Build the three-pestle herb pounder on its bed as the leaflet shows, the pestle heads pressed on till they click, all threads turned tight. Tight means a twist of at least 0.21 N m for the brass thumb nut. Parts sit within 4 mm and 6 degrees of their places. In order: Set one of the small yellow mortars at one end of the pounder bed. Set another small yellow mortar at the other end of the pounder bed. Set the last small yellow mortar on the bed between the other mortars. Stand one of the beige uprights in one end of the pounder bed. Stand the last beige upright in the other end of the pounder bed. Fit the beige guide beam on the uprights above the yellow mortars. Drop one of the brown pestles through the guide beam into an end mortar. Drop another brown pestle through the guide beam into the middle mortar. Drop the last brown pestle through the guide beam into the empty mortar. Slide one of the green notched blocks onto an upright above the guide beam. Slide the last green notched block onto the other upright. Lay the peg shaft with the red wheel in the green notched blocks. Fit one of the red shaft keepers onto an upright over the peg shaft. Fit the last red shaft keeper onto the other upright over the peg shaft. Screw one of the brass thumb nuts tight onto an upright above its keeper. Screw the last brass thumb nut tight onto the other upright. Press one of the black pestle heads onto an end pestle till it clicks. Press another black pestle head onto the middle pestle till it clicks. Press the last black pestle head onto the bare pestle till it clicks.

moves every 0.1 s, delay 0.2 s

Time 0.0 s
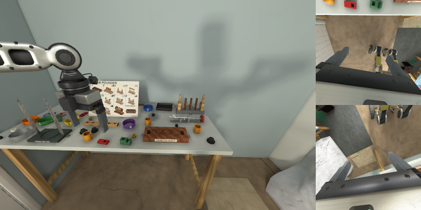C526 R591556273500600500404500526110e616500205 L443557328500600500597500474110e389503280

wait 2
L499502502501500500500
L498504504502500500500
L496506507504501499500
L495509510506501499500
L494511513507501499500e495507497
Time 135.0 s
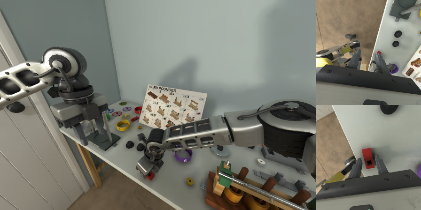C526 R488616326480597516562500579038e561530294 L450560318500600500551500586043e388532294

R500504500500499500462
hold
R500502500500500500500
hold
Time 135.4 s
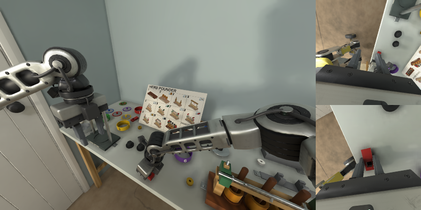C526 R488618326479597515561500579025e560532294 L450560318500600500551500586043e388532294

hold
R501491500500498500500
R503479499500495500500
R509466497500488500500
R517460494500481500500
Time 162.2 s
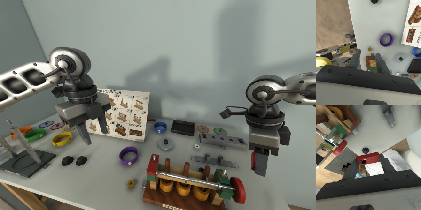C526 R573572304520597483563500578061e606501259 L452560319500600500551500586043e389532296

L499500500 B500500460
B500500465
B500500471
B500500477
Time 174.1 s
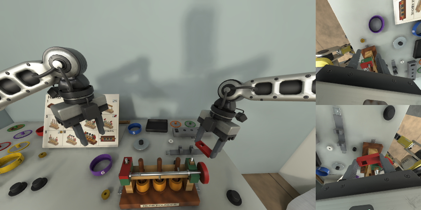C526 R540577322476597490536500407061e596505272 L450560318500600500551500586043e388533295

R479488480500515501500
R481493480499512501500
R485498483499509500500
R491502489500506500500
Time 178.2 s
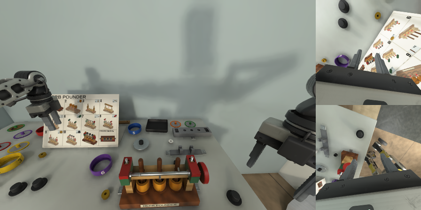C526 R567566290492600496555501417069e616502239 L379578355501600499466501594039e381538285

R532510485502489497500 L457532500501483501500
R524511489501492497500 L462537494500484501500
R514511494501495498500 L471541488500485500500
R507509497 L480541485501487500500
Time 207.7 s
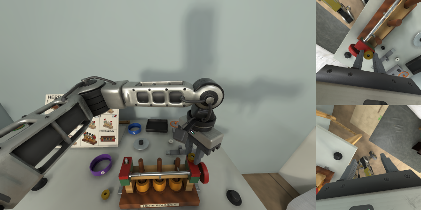C526 R605585276500600500572500431069e627536208 L528576313500600500461500592027e456527322

L500499500500555500500
L500499500500554500500
L500499500501554500500
L500499500501555500500
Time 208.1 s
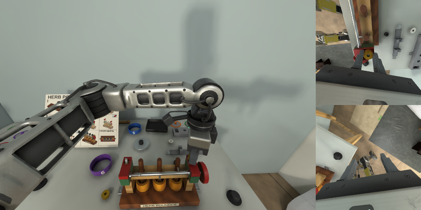C526 R605585276500600500572500431069e627536208 L528576313500600500539500592027e457530322

L500499500500555500500
L500499500500554500500
L500499500500554500500
L500499500500555500500
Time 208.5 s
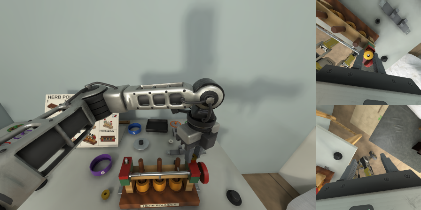C526 R605585276500600500572500431069e627536208 L528576313500600500594500535027e457531323

L500499500500555500500
L500499500500554500500
L500499500500554500500
L500499500500555500500
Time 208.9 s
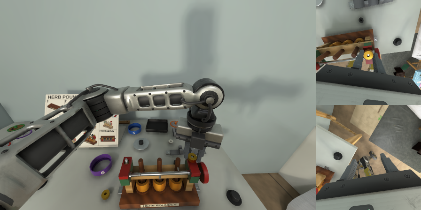C526 R605585276500600500572500431069e627536208 L528576313500600500590500457027e457533323

L500499500500555500500
L501499500500551500500
L501499500500532500500
hold
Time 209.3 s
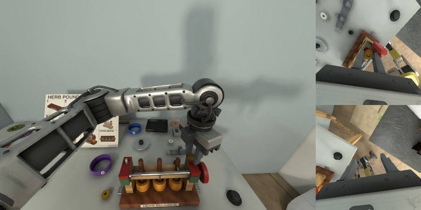C526 R605585276500600500572500431069e627536208 L528576313500600500531500405027e457534323

L500499500
L500499500500500500500
hold
L500499500500499500510
L500499500500492500507
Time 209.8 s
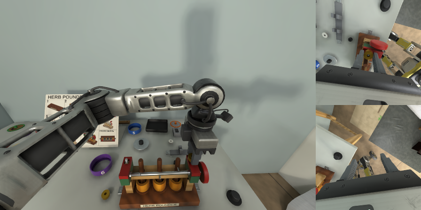C526 R605585276500600500572500431069e628536208 L528576313500600500503500400027e458534323

L500499500500483500500
L500500500500467500500
L500501500500453500500
L499500500500447500500
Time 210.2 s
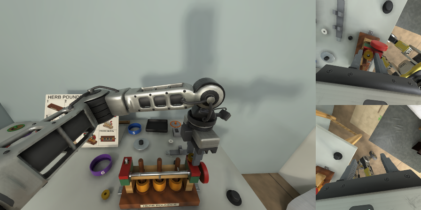C526 R605585276500600500572500431069e627536208 L528576313500600500515500401034e458534323

L499500500500446500500
L500500500500445500500e497494500
L501500500500445500500
L500500500500445500500
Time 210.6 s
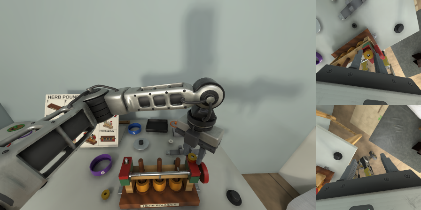C526 R605585276500600500572500431069e628536208 L528576313500600500578500437034e458533323

L500500500500446500500
L500500500501446500500
L500500500501445500500
L500500500500445499500
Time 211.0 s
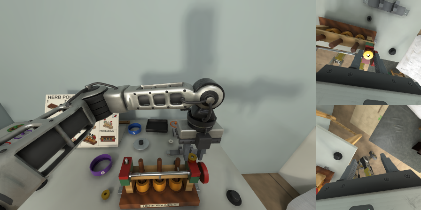C526 R605585276500600500572500431069e628536208 L528576313500600500599500514034e457531323

L500500500500446499500
L500500500500446500500
L500500500500445500500
L500500500500445500500
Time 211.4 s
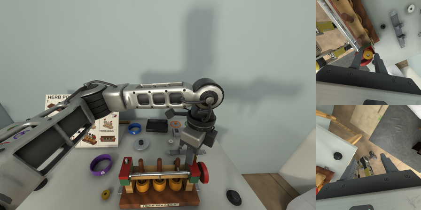C526 R605585276500600500572500431069e628536208 L528576313500600500558500581034e457530322

L500500500500446500500
L500500500500446500500
L500500500500445500500
L500500500500445500500
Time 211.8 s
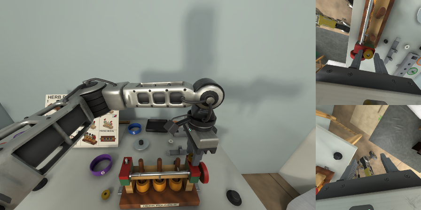C526 R605585276500600500572500431069e628536208 L528576313500600500481500598034e457528322

L500500500500445500500
L500500500500445500500
L500499500500446500500e499489498
L500499500500446500500
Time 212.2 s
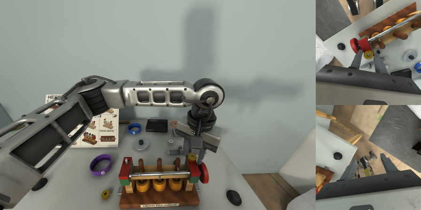C526 R605585276500600500572500431069e628536208 L528576313500600500416500554034e457526322

L500500500500450500466
L500501500500475500500
L500500500500505500500
L500500500500530500500
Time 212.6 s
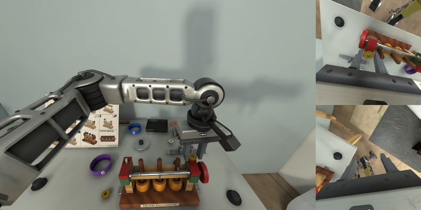C526 R605585276500600500572500431069e627536208 L528576313500600500402500479029e456522321

L500500500500544500500
L500500500500550500500
L500500500500551500500
L500500500500551500500
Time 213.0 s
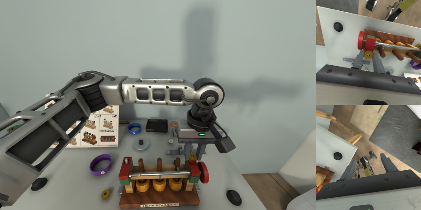C526 R605585276500600500572500431069e628536208 L528576313500600500401500511027e456524322

L500500500501551500500
L500500500501551500500
L500500500500551500500
L500500500500551500500
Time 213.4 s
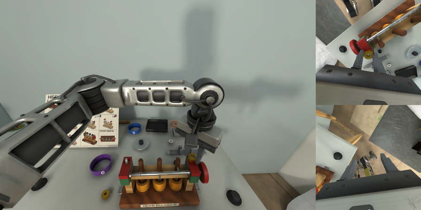C526 R605585276500600500572500431069e628536208 L528576313500600500435500576027e456526322

L500500500500551500500
L500500500500551500500
L500500500500551500500
L500500500500551500500
